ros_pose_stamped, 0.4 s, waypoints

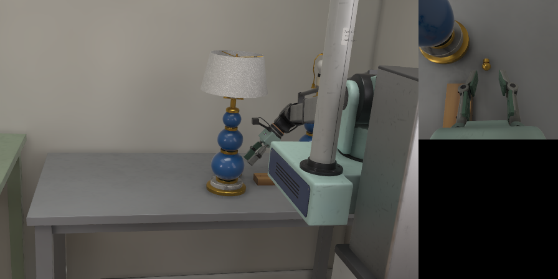R 810 70 792, 1 64 -77, 100 4 5, 42. Base. Camera -983 609 1412, 94 -20 -29, -18 -98 7
pose: {position: {x: 0.8096, y: 0.0696, z: 0.7921}, orientation: {x: -0.645, y: -0.683, z: -0.252, w: 0.230}}
gripper: {position: 0.0422}
base: {forward: 0.0000, left: 0.0000, turn_left: 0.000}

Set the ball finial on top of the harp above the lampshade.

pose: {position: {x: 0.8059, y: 0.1080, z: 0.7396}, orientation: {x: -0.655, y: -0.674, z: -0.239, w: 0.245}}
base: {forward: 0.0000, left: 0.0002, turn_left: 0.000}
